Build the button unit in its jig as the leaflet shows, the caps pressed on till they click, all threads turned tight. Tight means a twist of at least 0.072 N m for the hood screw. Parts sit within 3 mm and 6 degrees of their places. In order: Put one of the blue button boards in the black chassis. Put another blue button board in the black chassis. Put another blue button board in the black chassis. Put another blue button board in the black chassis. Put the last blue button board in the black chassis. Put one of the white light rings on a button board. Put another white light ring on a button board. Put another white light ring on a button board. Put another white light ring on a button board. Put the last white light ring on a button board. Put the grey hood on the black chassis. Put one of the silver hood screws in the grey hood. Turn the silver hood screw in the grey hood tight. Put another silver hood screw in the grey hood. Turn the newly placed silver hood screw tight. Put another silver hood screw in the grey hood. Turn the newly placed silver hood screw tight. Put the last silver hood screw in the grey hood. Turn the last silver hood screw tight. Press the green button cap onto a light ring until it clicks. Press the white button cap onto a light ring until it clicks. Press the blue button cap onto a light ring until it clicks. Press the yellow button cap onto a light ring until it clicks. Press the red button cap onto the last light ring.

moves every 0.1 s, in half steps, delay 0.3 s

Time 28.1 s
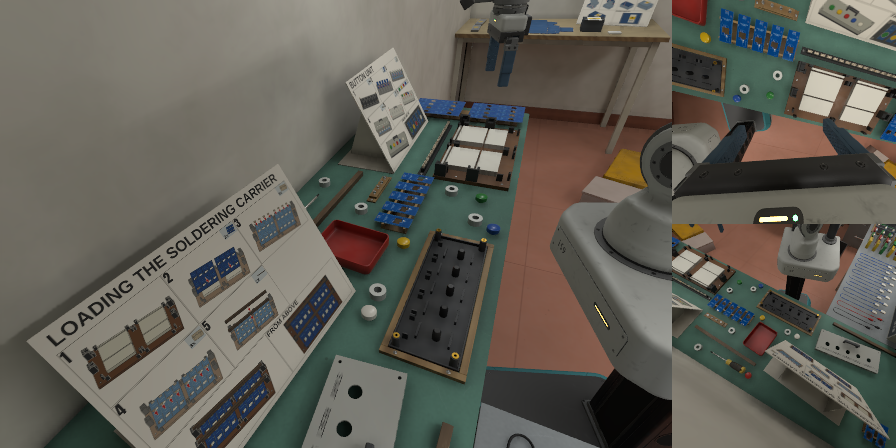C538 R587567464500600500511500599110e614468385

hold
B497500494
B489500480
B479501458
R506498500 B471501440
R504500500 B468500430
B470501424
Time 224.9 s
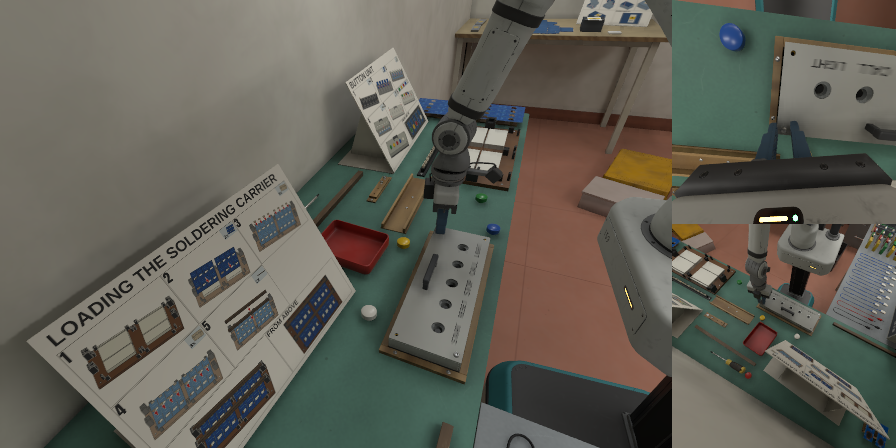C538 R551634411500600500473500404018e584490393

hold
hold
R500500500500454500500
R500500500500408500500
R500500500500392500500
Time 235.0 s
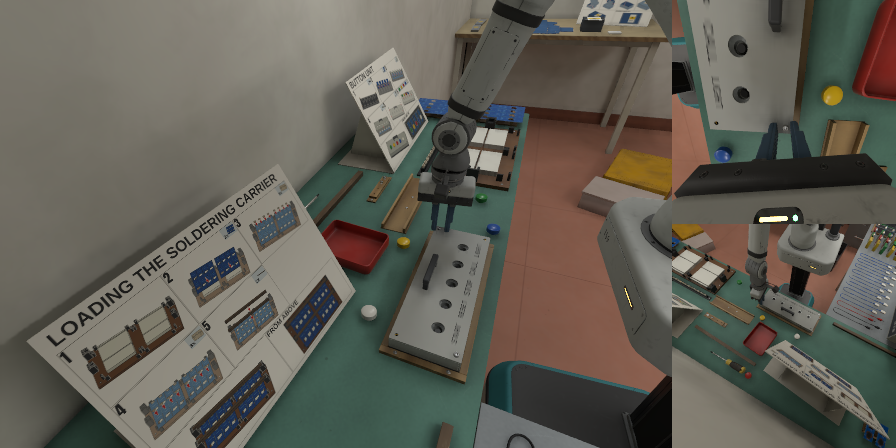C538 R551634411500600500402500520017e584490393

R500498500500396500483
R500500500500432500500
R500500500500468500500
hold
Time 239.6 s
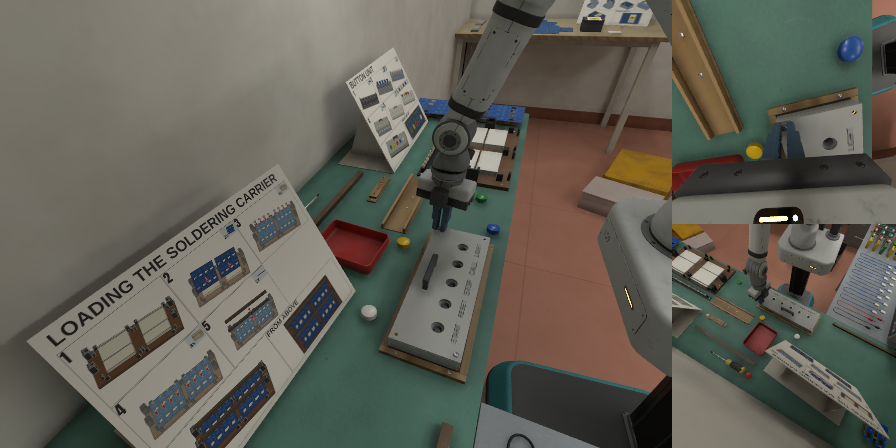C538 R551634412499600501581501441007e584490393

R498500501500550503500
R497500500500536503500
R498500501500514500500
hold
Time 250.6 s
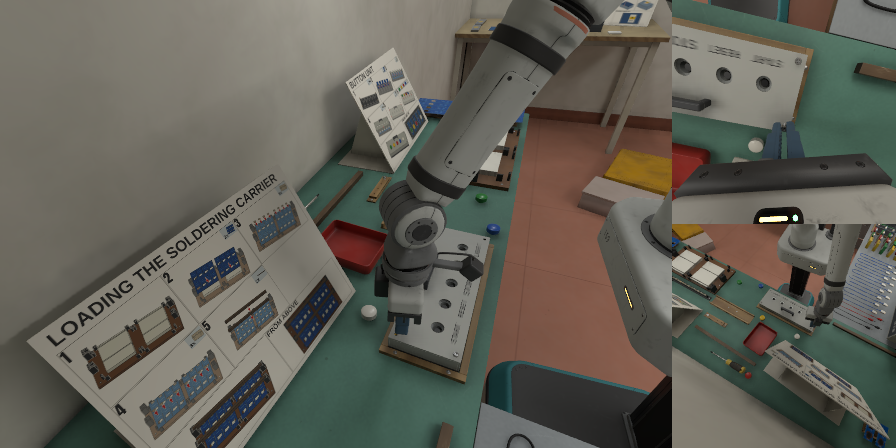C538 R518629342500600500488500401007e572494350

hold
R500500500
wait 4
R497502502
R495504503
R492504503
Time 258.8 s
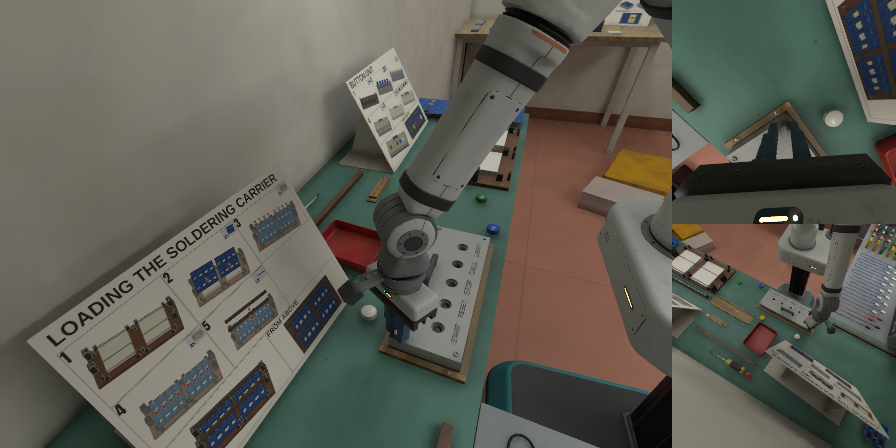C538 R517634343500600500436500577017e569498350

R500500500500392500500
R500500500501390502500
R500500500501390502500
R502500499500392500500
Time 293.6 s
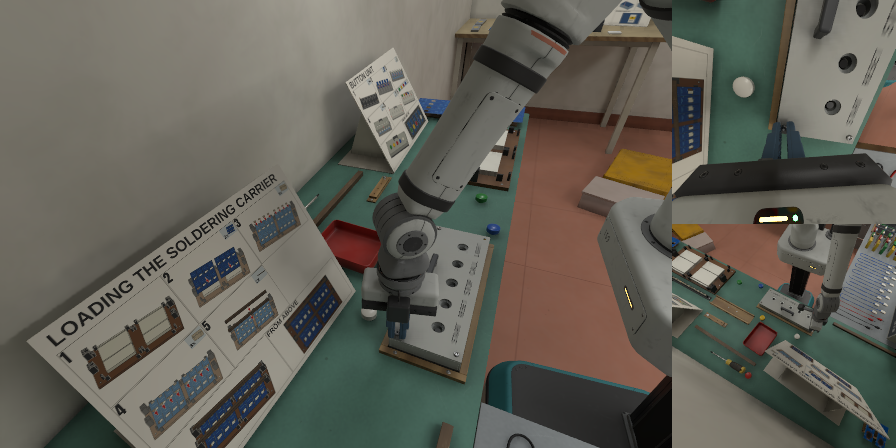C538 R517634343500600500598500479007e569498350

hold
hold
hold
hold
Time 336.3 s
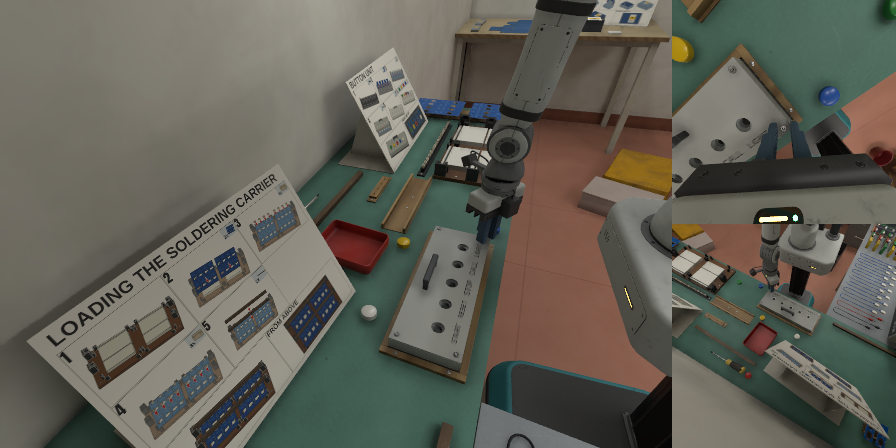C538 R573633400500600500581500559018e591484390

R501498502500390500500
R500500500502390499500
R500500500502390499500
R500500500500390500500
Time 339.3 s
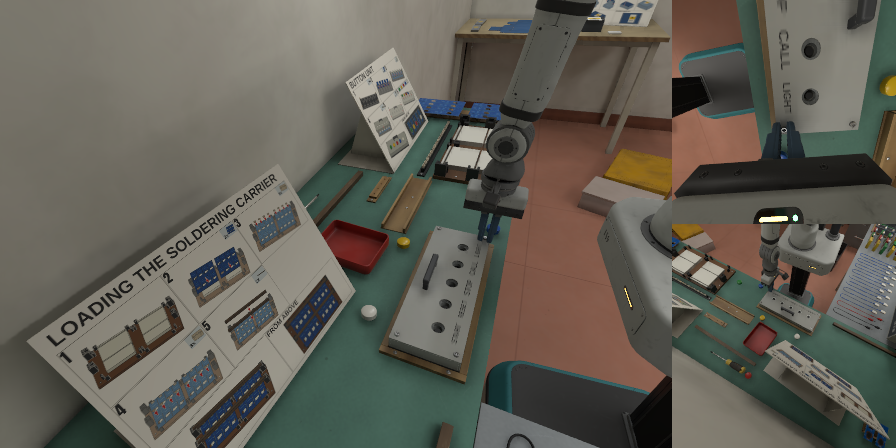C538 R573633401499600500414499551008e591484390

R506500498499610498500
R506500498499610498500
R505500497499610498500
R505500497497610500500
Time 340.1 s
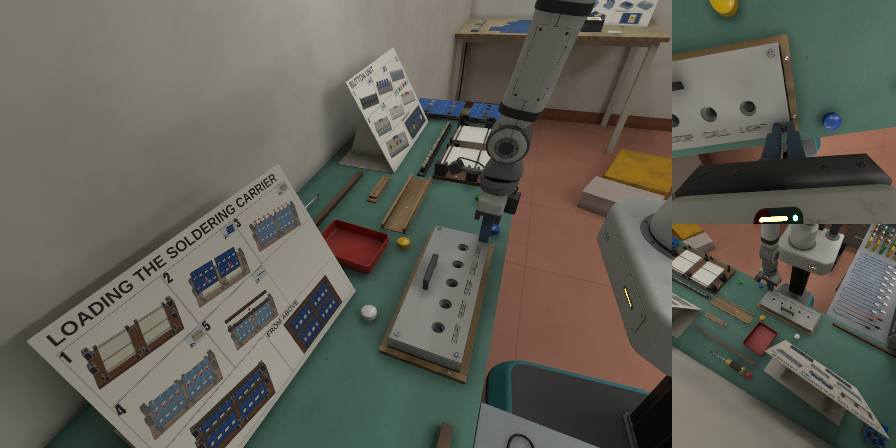C538 R573634401499600500559500581008e591484390

R504500495498610501500
R504500495498610501500
R502500496497610500500
R502500496497610500500
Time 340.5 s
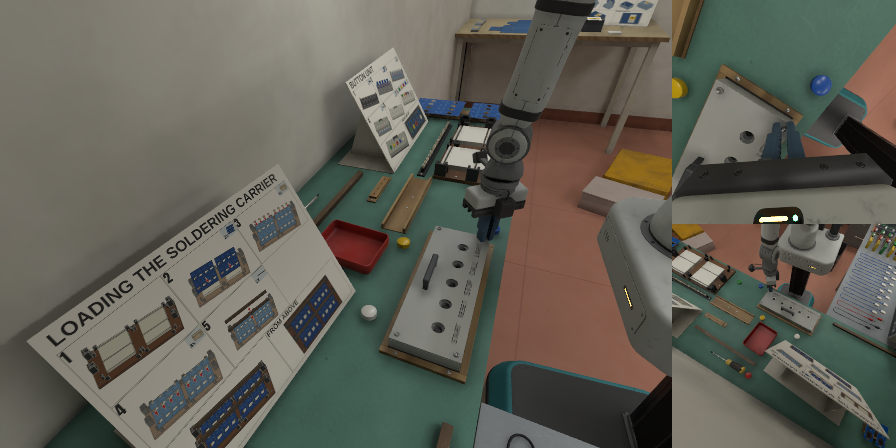C538 R573634401500600501599500512008e591484390

R502498496500608500500
R502500496500608500500
R500500497498610501500
R500500497498610501500
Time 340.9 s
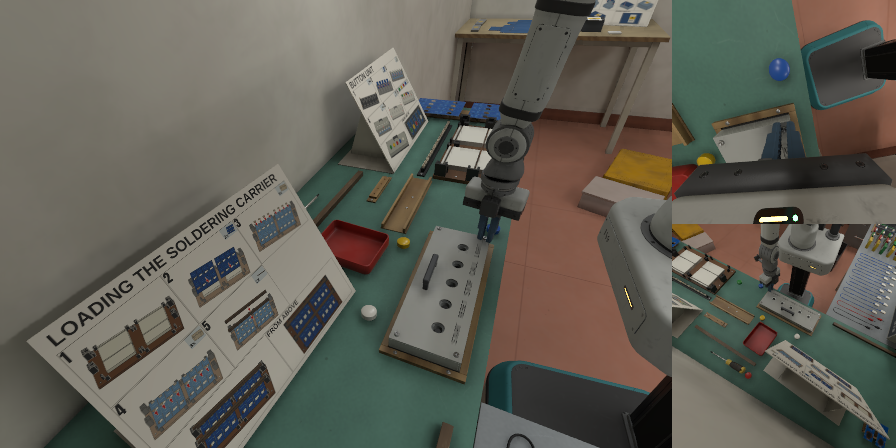C538 R573634401500600500575500434008e591484390

R500498497500602500510
R500498497499568498500
R500498497498532501500
R500500500500512500500
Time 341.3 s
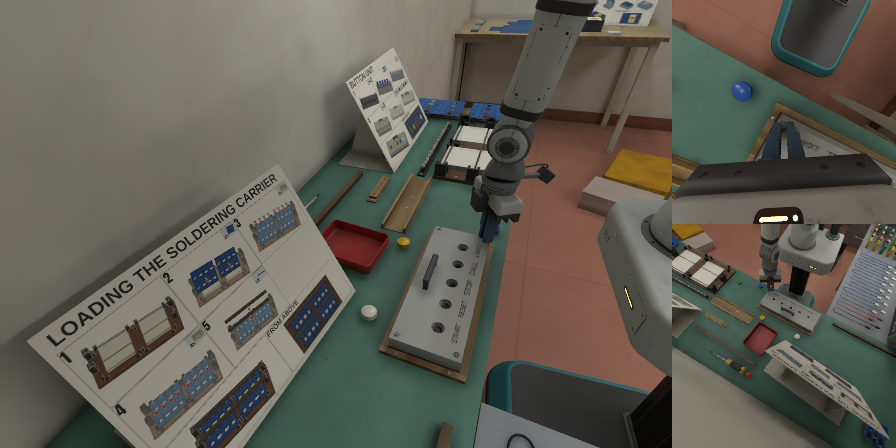C538 R573634401499600500502500400008e591484390

hold
hold
hold
hold
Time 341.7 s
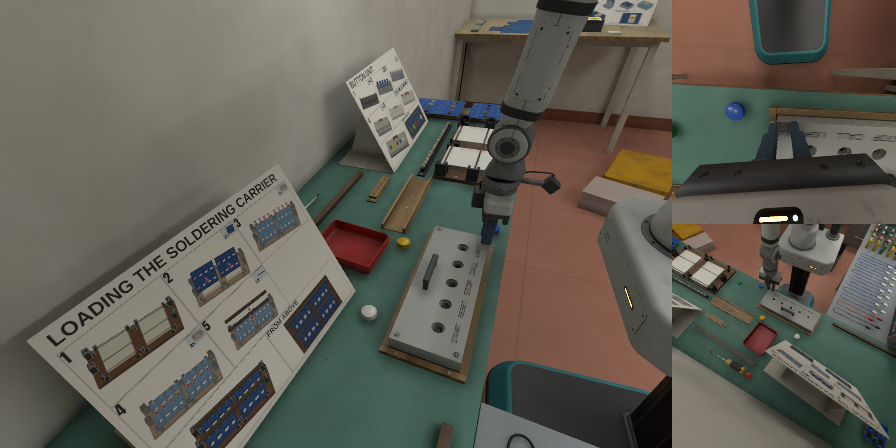C538 R573633401500600500469500405018e591484390

hold
R500498500500452500500
R500498500500406500500
R500500500500392500500
R500500500500390500500
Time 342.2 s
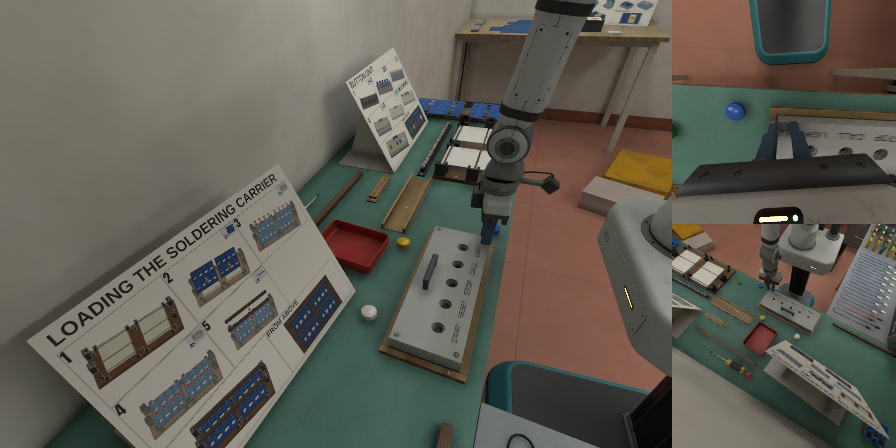C538 R573634401500600500469500405018e591484390

R500500500500390500500
R502500499500390500500
R502500499500390500500
R500500500500390500500
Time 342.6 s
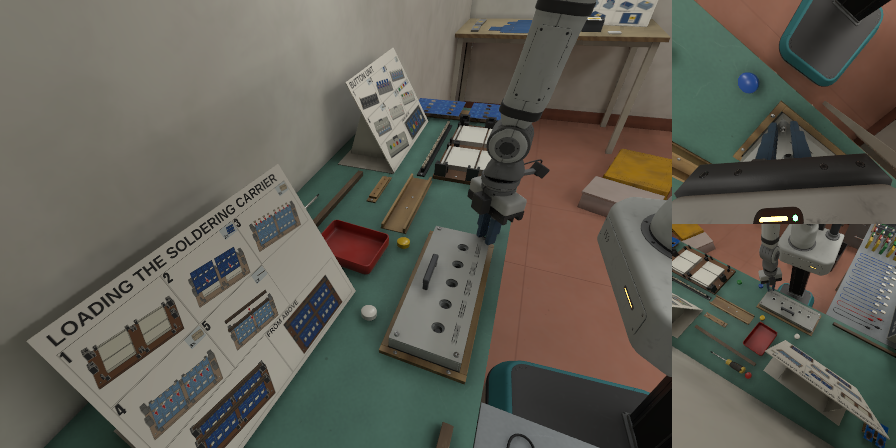C538 R573634401500600500543500410018e591484390

R500498500500390500500
R500498500502390499500
R500500500502390499500
R500500500500390500500
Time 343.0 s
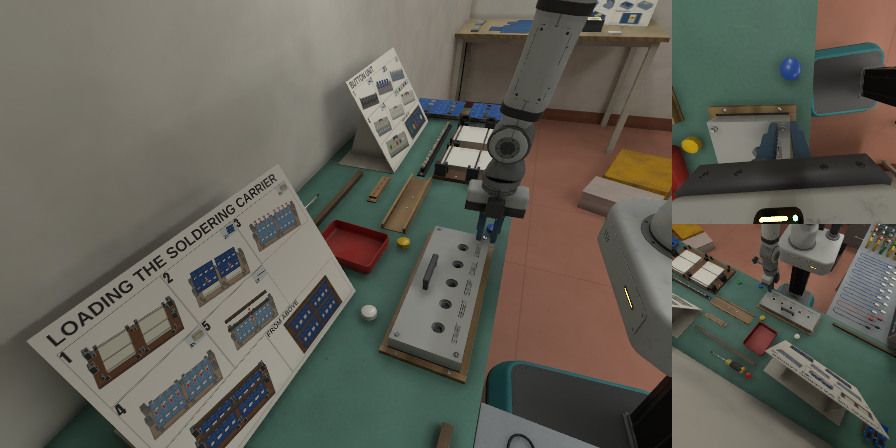C538 R573634401500600500596500472018e591484390

R500500500499390498500
R500500500500390500500
R500500500500390500500
R500500500502390499500
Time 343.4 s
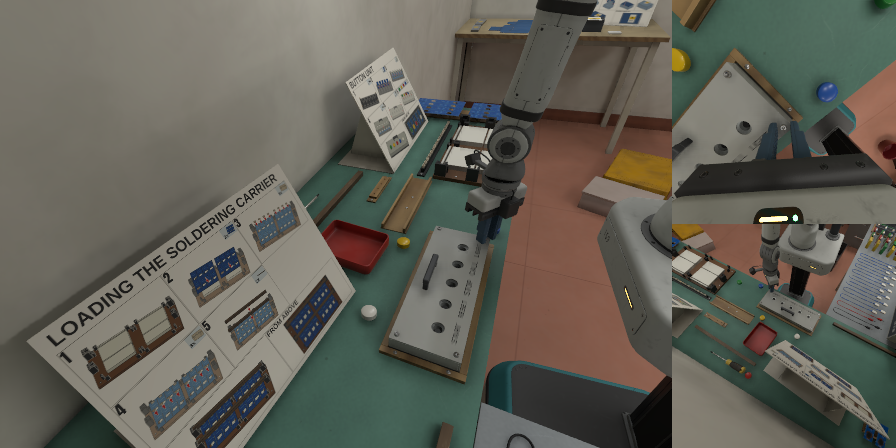C538 R573633401500600500585500552018e591484390

R500498500502390499500
R500498500500390500500
R501500502500390500500
R500500500500390500500
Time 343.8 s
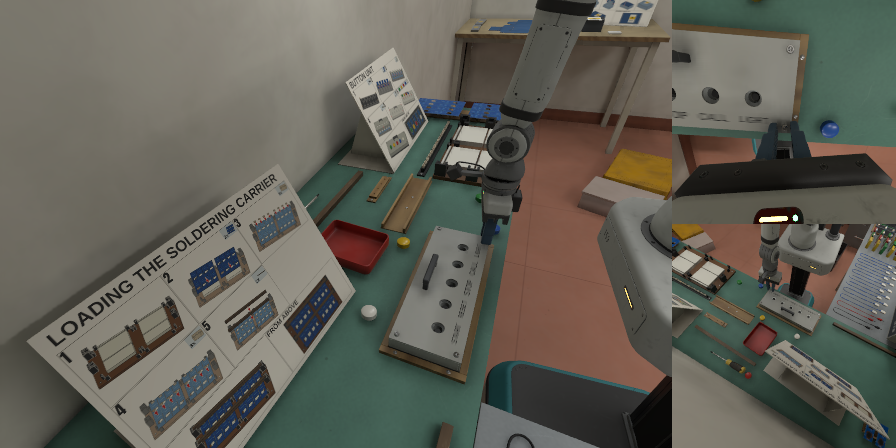C538 R573633401500600500519500598018e591484390

R500500500500390500500
R500500500500390500500
R500500500500390500500
R500500500502390499500
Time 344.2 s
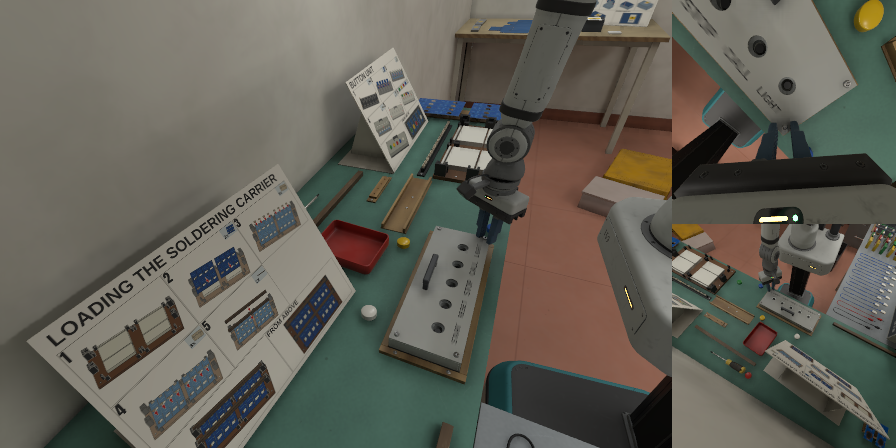C538 R573633401500600500440500580018e591484390

R500498500503390500500
R500498500500390500500
R502500499500390500500
R500500500500396500482
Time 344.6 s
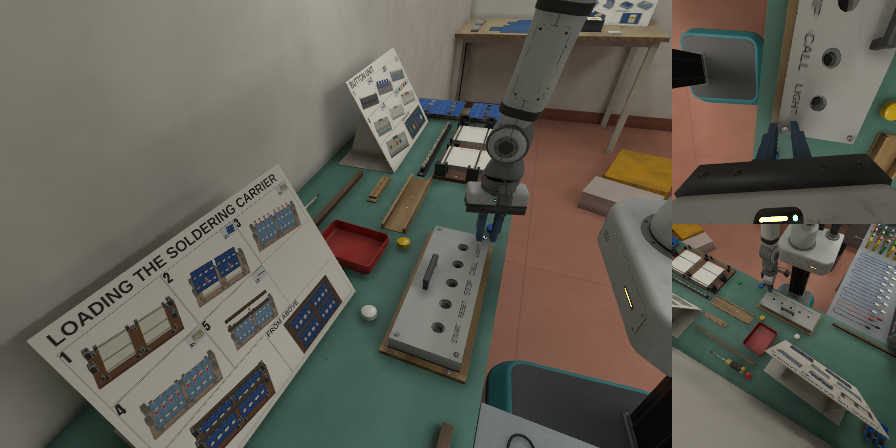C538 R573633401500600500400500509018e591484390

R500500500500430500500
R500500500500468500500
hold
hold
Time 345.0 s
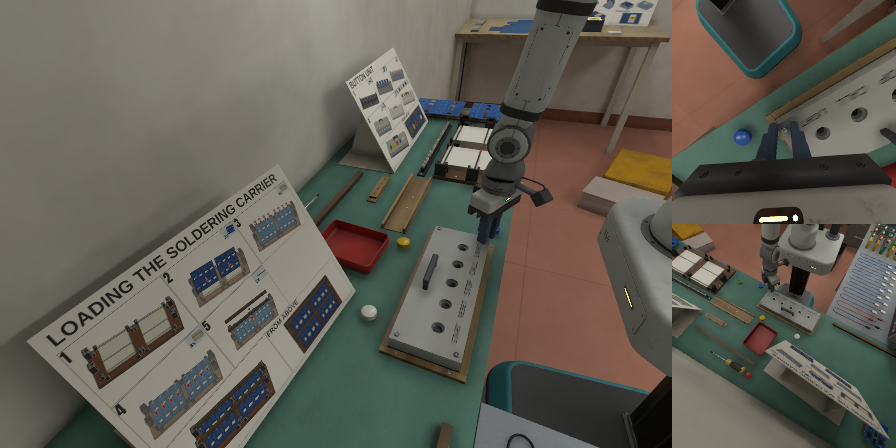C538 R573633401500600500425500433018e591484390

hold
hold
hold
R500500500500546500500
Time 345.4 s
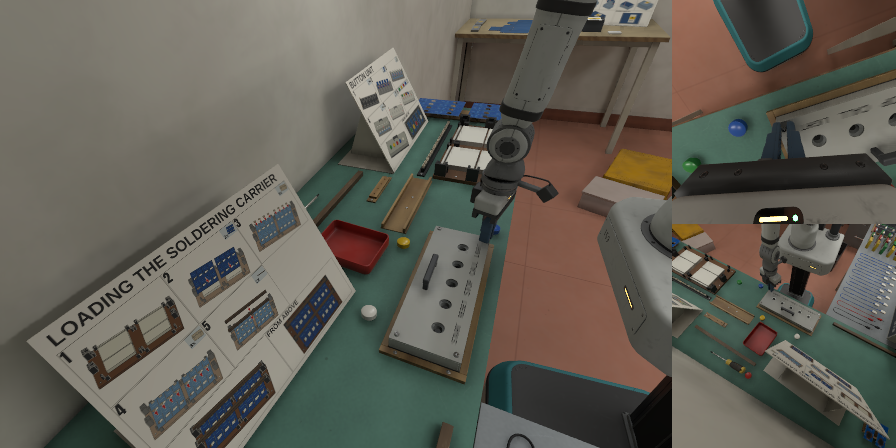C538 R573633401500600500436500424008e591484390

R500500500500592500500
R500500500500608500500
R501500502498610501500
R503500500498610501500
R503500500500610500500
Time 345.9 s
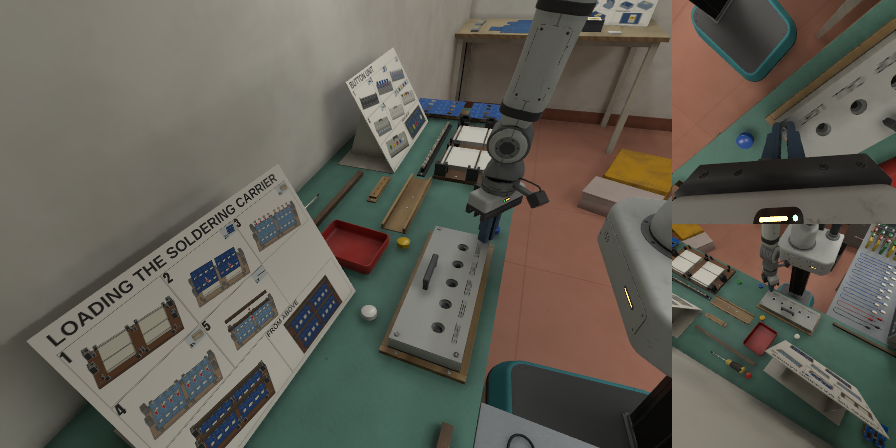C538 R573633400500600500409500459008e591484390

R503500500499610498500
R503500500499610498500
R504500499499610498500
R504500499499610498500
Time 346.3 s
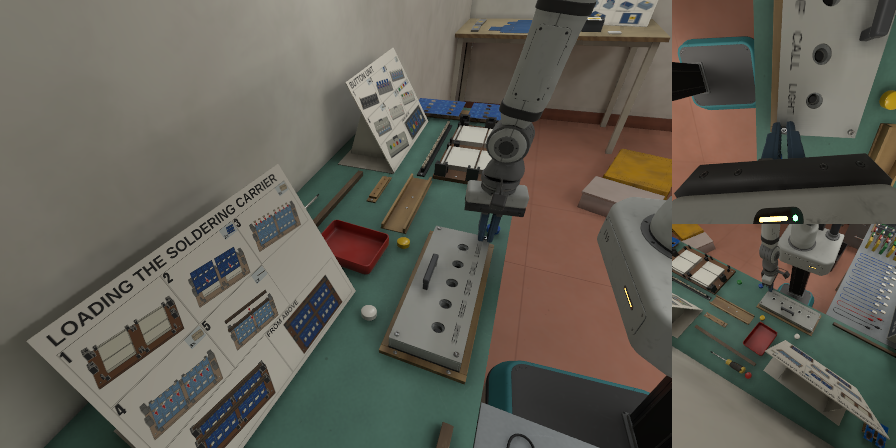C538 R573633401499600500408499540008e591484390

R506500498499610498500
R506500498499610498500
R506500498499610498500
R505500497499610498500
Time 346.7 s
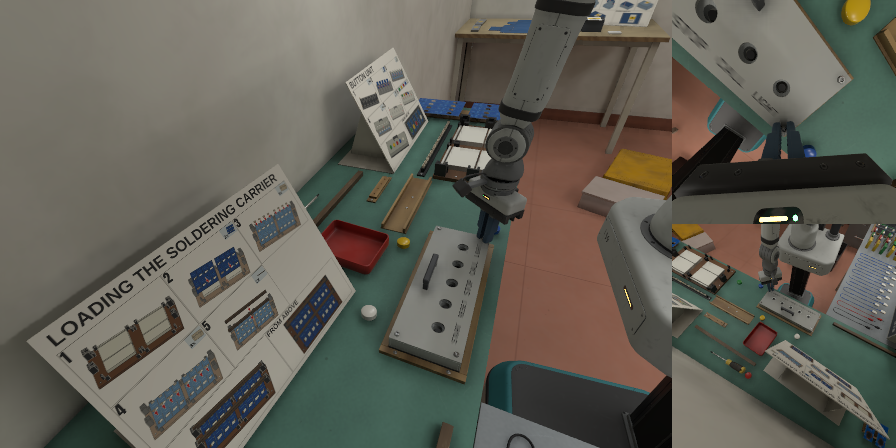C538 R572633401499600500468500595008e591484390

R505500497497608500500
R507500495497608500500
R505500494497610500500
R505500494499610498500
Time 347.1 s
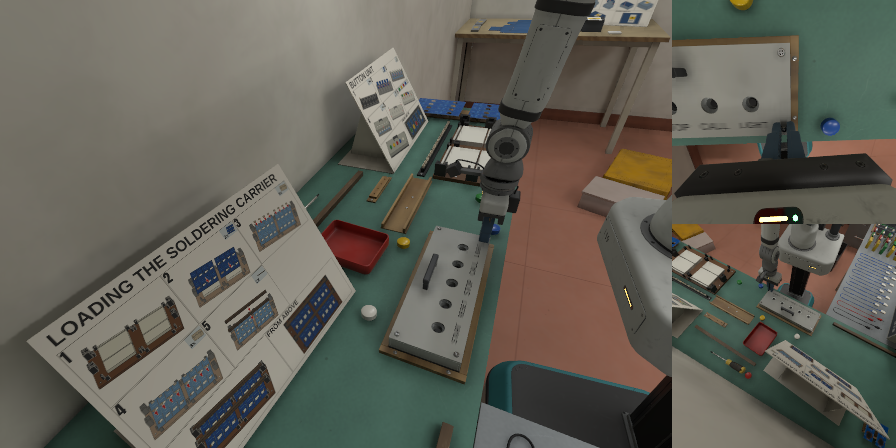C538 R573633401500600501548500588008e591484390

R504500495499610498500
R504500495497610500500
R504500495498610501500
R504500495498610501500
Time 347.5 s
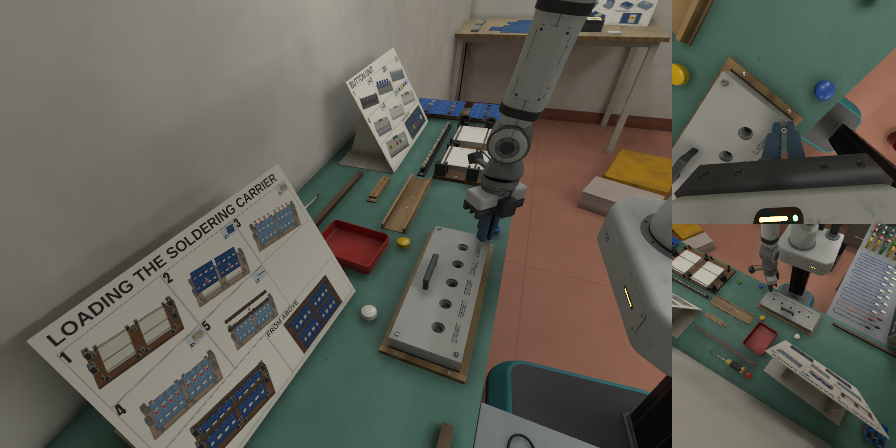C538 R573634401500600501597500524008e591484390

R502500496497610500500
R501500494497610500500
R501500494500610500500
R500500497500610500500
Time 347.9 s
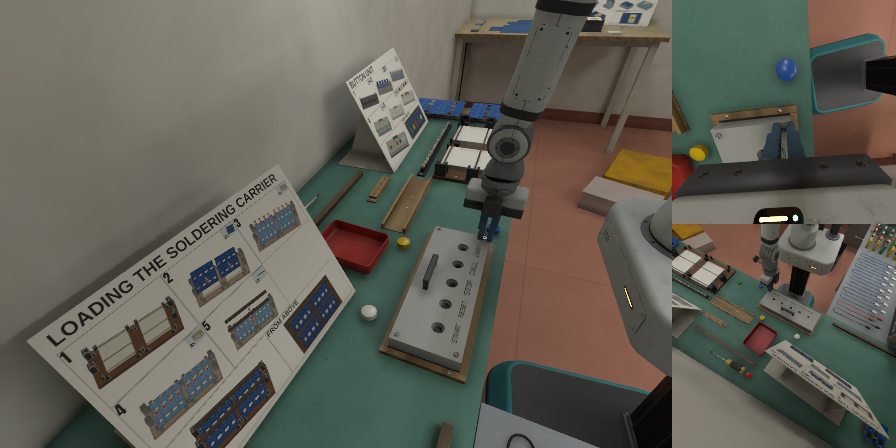C538 R573634401499600500583501444008e591484390

R500500497498610501500
R500500497498602501510
R500500497500568500500
R500500497500532500500
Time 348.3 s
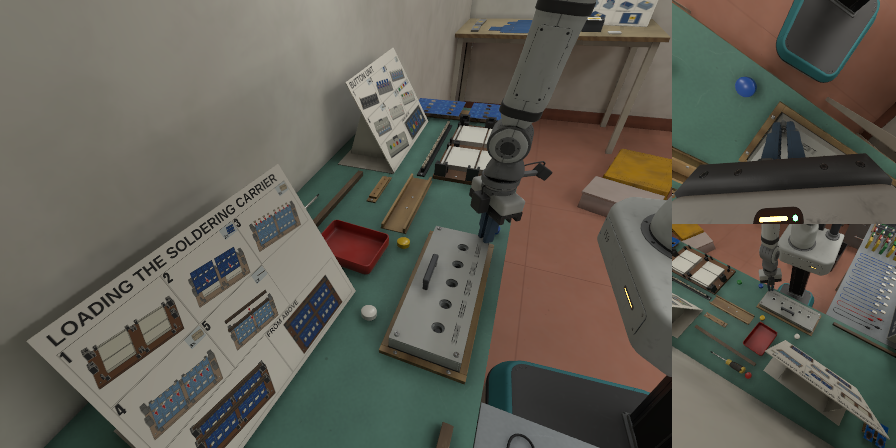C538 R573634401500600500514500401008e591484390

hold
hold
hold
hold
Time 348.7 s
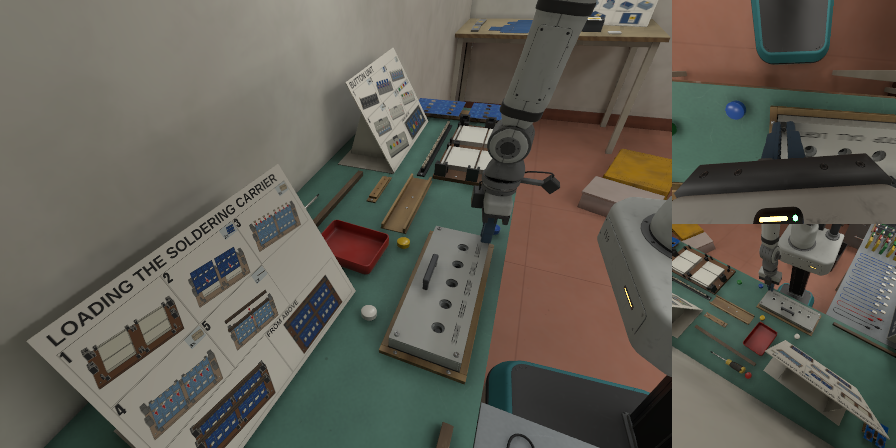C538 R573634401500600501471500404008e591484390

hold
R500498500500500500500
hold
hold
hold
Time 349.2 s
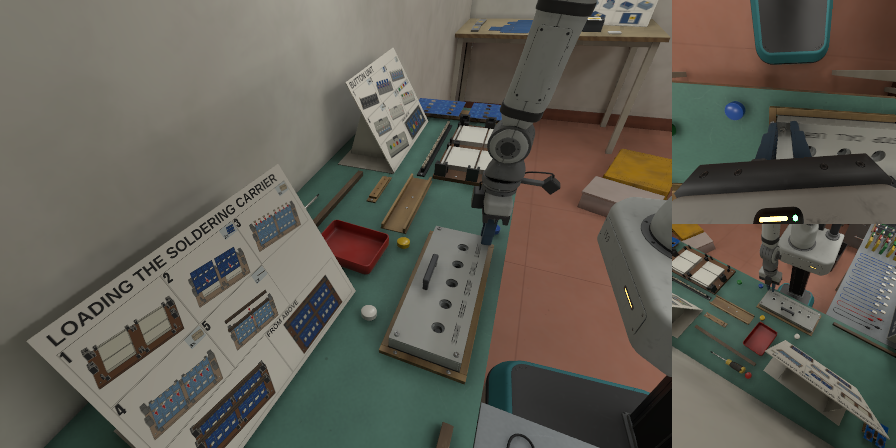C538 R573634400500600500471500404018e591484390

R501500502500454500500
R501500502500408500500
R500500500500392500500
R500500500502390499500
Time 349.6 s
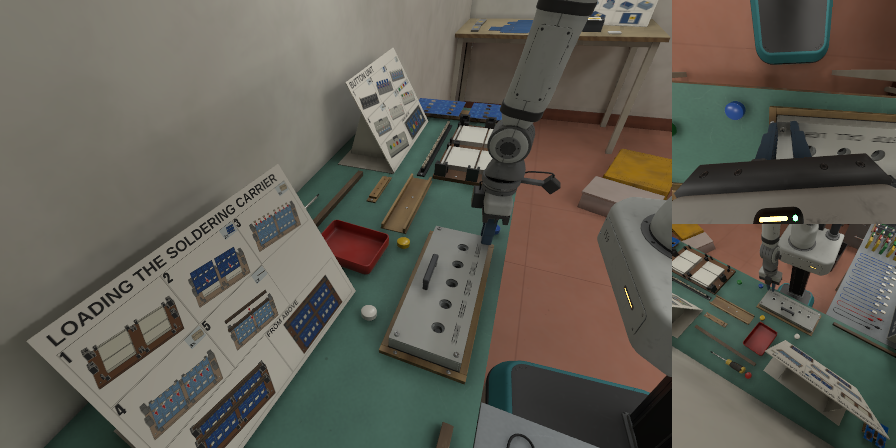C538 R573633400500600500475500403018e591484390

R500500500502390499500
R500500500499390498500
R500500500499392498500
R500500500500392500500
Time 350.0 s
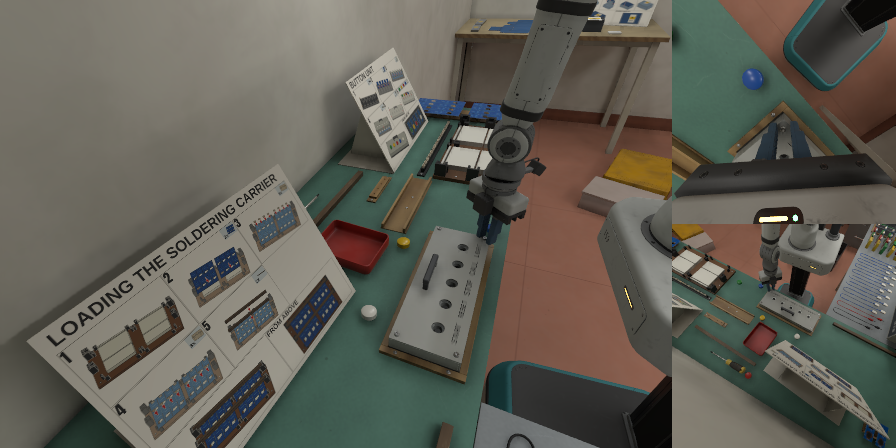C538 R573633401500600501554501416018e591484390

R500500500500390500500
R500498500500390500500
R500500500500390500500
R500500500500390500500
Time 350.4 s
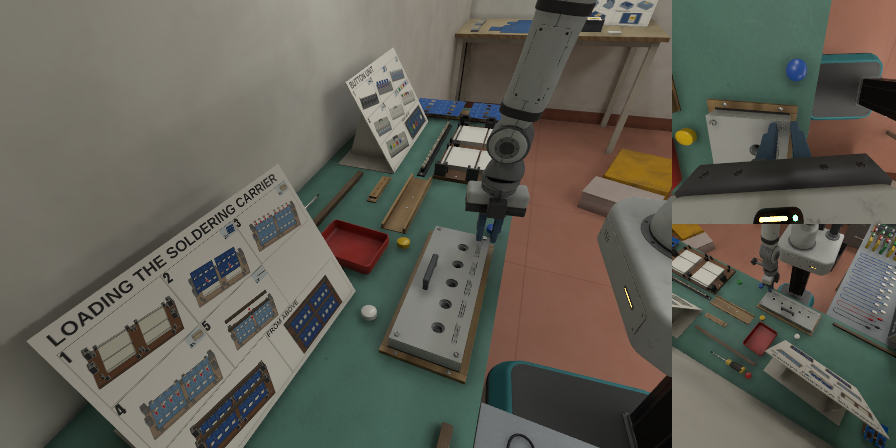C538 R573634401500600500598500482018e591484390

R500500500500392500500
R500498500500392500500
R500498500502390499500
R500500500502390499500
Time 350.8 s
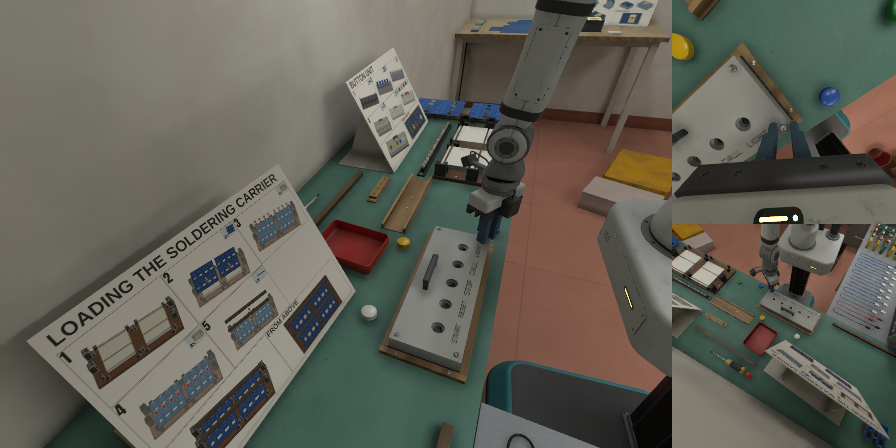C538 R573634401500600500579500561018e591484390

R500500500500390500500
R500500500500390500500
R500500500500390500500
R502500499500392500500
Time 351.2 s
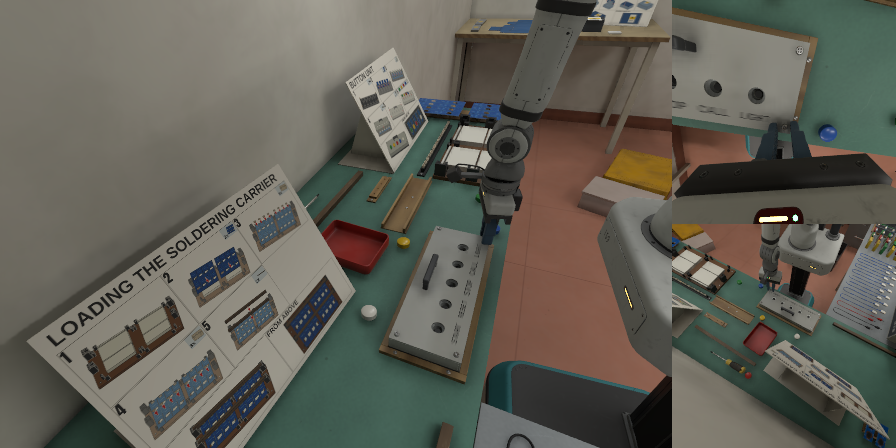C538 R573633401500600500509500600018e591484390

R500500500500392500500
R500500500500390500500
R500500500500390500500
R500498500500390500500
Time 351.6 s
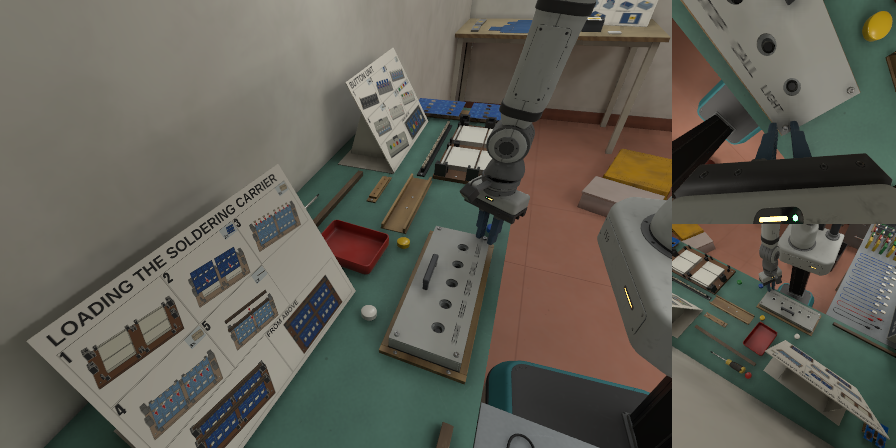C538 R573634401500600500433500574018e591484390

R500498500502390499500
R500500500501392502500
R500500500500392500500
R501500502500398500482
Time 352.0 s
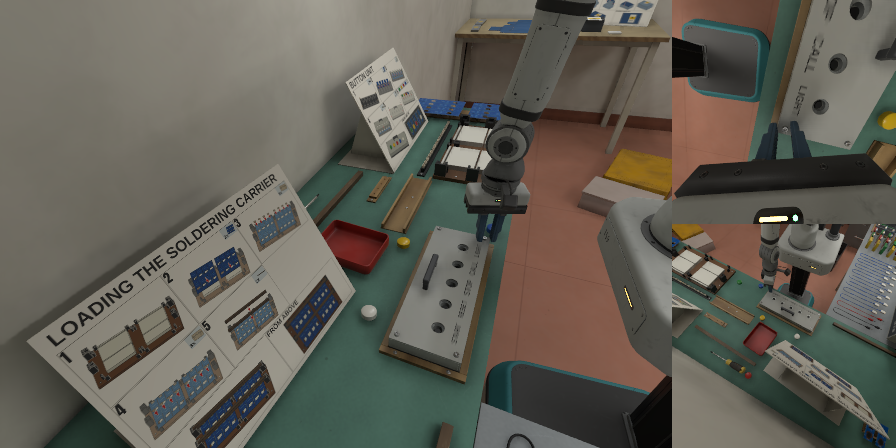C538 R573633401500600500400500500018e591484390

R500500500500430500500
R500500500500468500500
R500500500500490500500
hold
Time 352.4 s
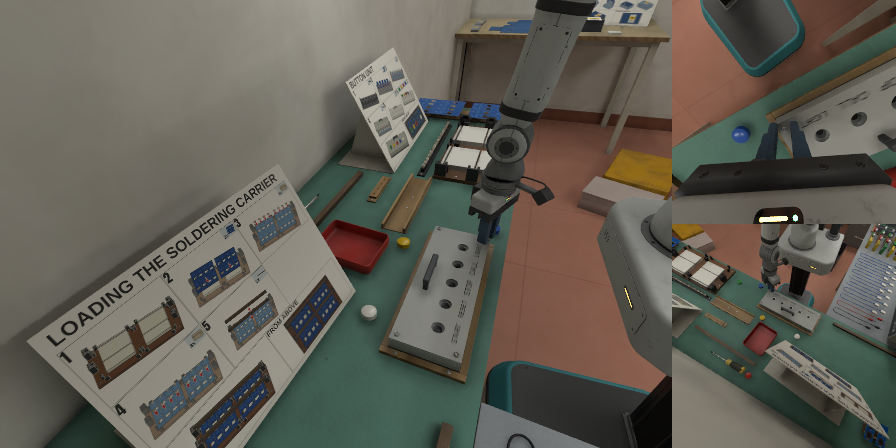C538 R573633401500600500428500430017e591484390

hold
hold
hold
R500500500500546500500
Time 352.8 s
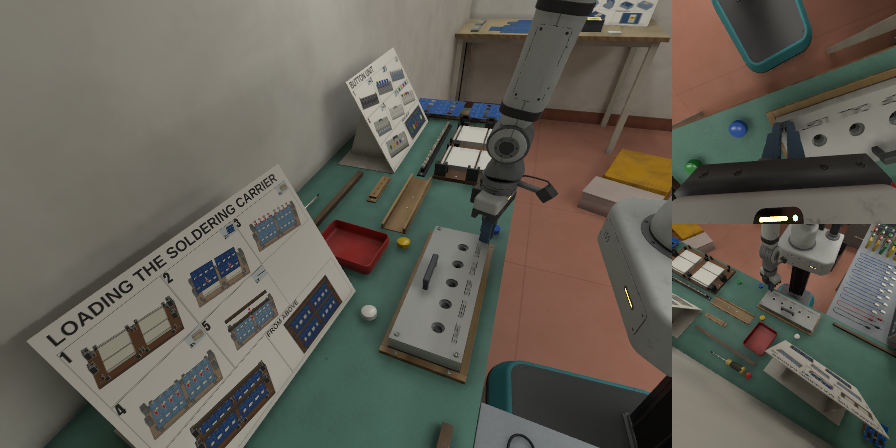C538 R573633401500600500434500425007e591484390

R500500500500592500500
R500500500500608500500
R501500502500610500500
R503500500500610500500
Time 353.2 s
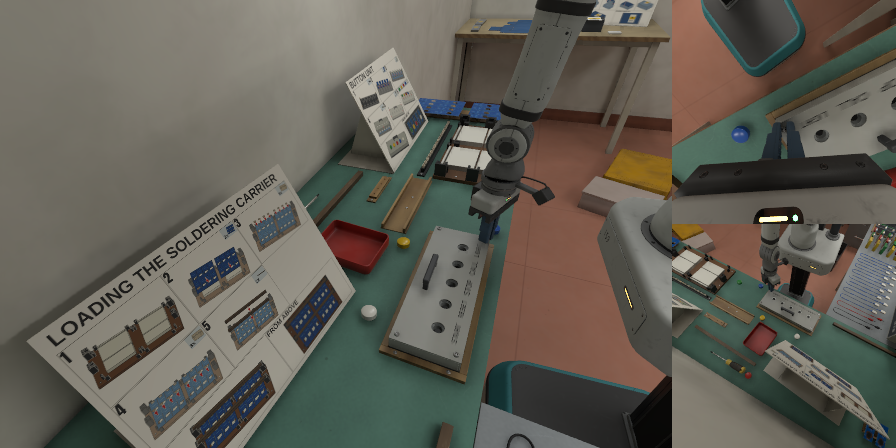C538 R573633400500600500418500442007e591484390

R503500500500610500500
R503500500500608500500
R504500499500608500500
R504500499499610498500
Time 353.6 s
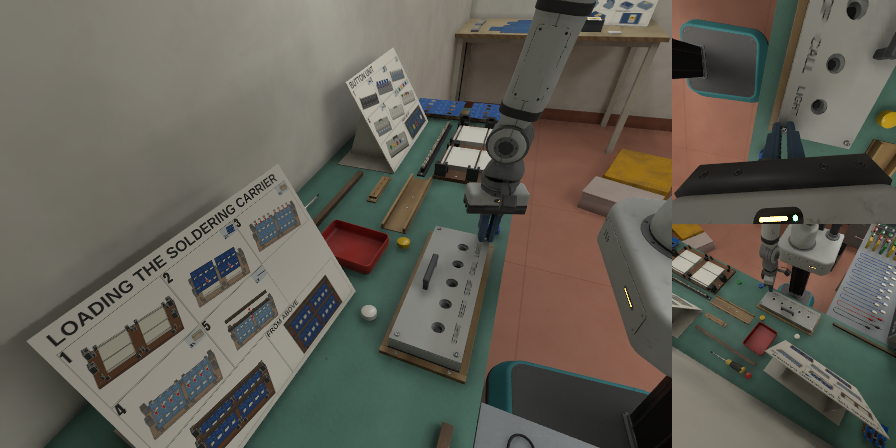C538 R573633400500600500402500522007e591484390

R504500499499610498500
R506500498499610498500
R506500498499610498500
R506500498497610500500
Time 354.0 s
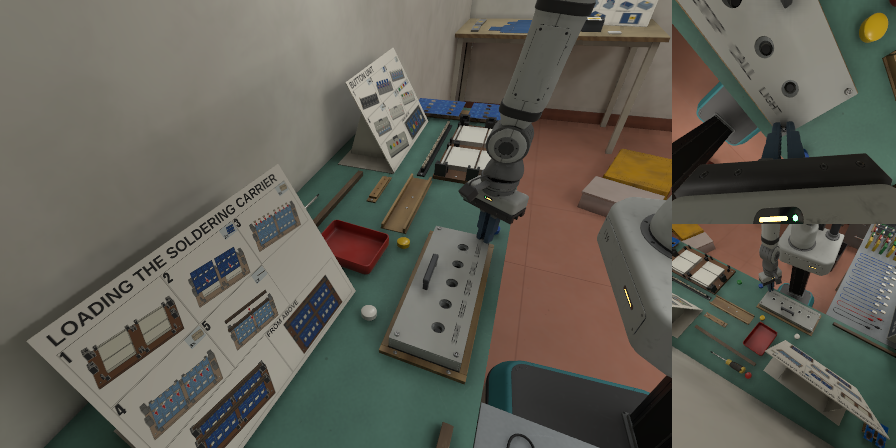C538 R572633401499600500450499587007e591484390

R508500497497610500500
R507500495499610498500
R507500495499604498500
R507500495499578498500
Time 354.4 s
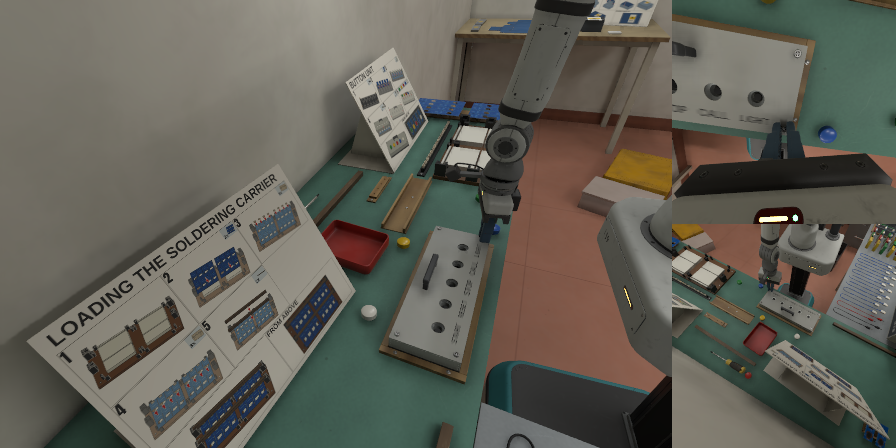C538 R572633401499600500531500595007e591484390

R502500499500474500500
hold
R500500500
hold
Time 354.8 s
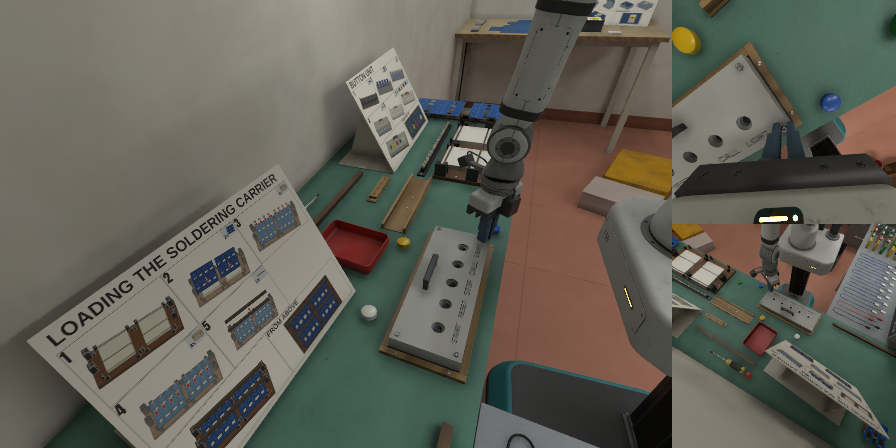C538 R573633401499600501579500561007e591484390

hold
R500500500500534500500
R500500500500566500500
R500500500498578501500
R500500500498580501500
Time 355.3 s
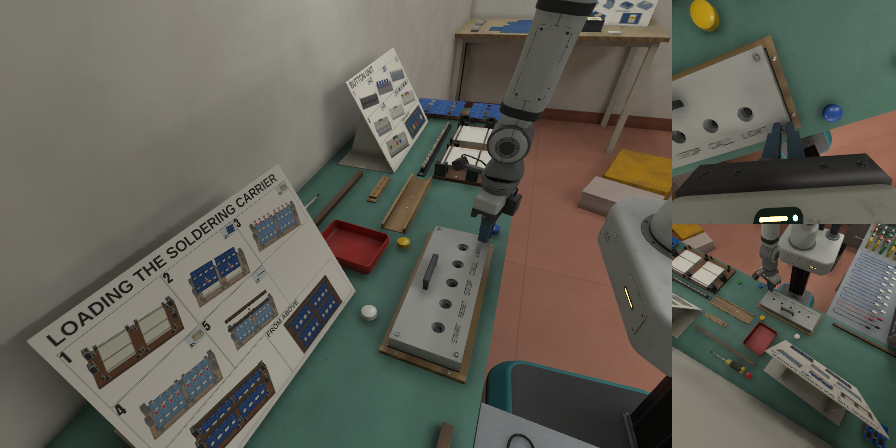C538 R573633401499600501565500576007e591484390

R500500500500580500500
R499500498500580500500
R499500498500580503500
R497500500500580503500
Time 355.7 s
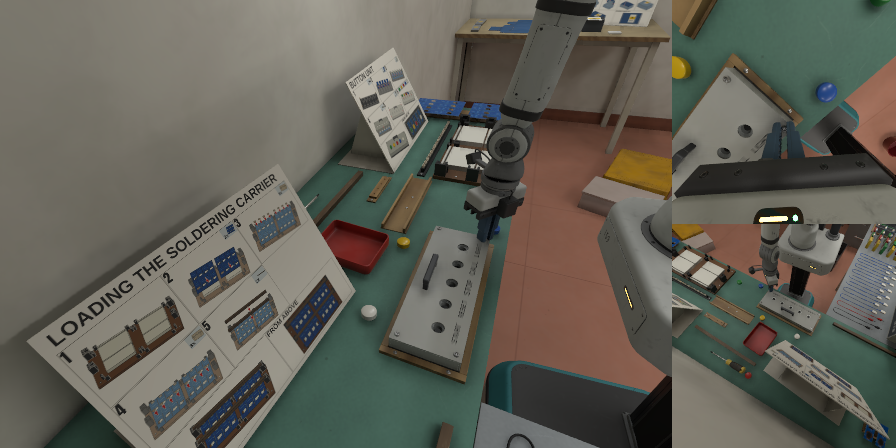C538 R573633401499600501595500532007e591484390

R498500501498580501500
R498500501498574501500
R498500501501546502500
hold
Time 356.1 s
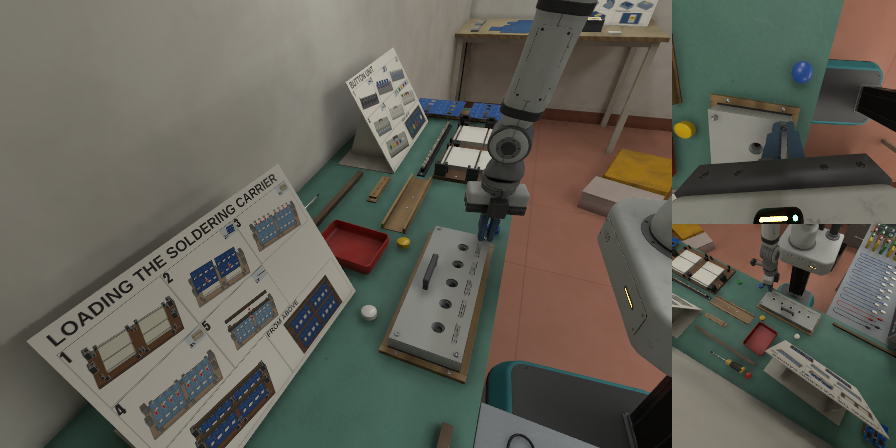C538 R573633401499600501596501472008e591484390

hold
hold
R497500500498528501500
R497500500498550501500
